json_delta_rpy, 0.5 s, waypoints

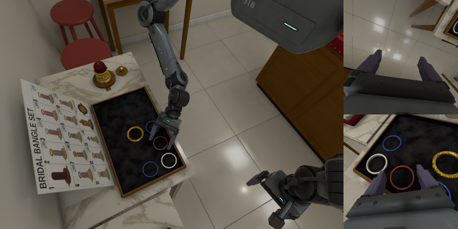R 438 -64 30, 70 25 -66, 34 -94 0, 78. L 376 326 228, 3 -4 -100, -12 -99 3, 94. Base. Camera 643 169 829, -37 -33 -87, -73 68 5

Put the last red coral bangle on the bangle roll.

{"right": {"position": {"x": -0.2, "y": -0.6, "z": -4.8}, "rotation": {"roll": 0.1, "pitch": -0.1, "yaw": 0.0}, "grip": 0.64}, "left": {"position": {"x": 0.1, "y": -0.2, "z": -0.2}}, "base": {"forward": 0.0, "left": -0.1, "turn_left": 0.0}}
